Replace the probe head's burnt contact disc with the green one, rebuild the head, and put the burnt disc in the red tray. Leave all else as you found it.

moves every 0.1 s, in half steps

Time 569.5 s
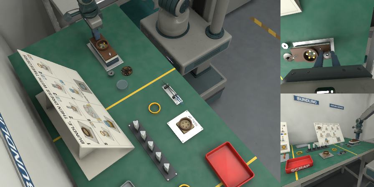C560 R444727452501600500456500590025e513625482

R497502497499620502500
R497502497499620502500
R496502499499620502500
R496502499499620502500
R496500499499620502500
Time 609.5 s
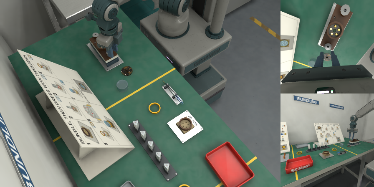C560 R466722424498600498537503593024e520624482

R552506462498386508500
R552520462498384508500
R541534471499384508500
R525544481499386508500
R514544490499402508500
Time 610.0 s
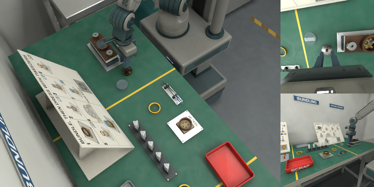C560 R476730416495600493436503577024e521624482

R506538496499422508500
R503524499500452506500
R500512500
hold
hold
R500500500
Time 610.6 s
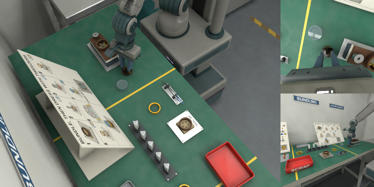C560 R477734416494599491417500556024e520624479

hold
R500502500
R500510500
R500522500
R500522500
R500516500
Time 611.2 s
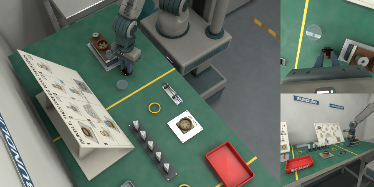C560 R477738416494599491417500556024e519625477

R500510500
hold
R499502502
R499500502500500500484
hold
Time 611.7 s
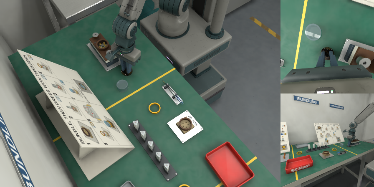C560 R477739416494599491417500556010e518625477

hold
hold
R503496499
R506464494500496500497
R513426485500490500500
R533408464500484500500
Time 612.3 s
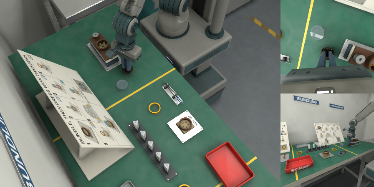C560 R478731414494599491415500553010e521624481

R555416440501480498500
R572440420503480499500
R581464411500480500500
R587484406500478500500
R590494405501478498500
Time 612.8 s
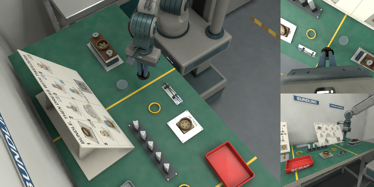C560 R497717394496600491407499536010e523625476

R590500403501480498500
R590502403498480499500
R590500405498478499500
R590500405498478499500e513528422
R590502405498480499500
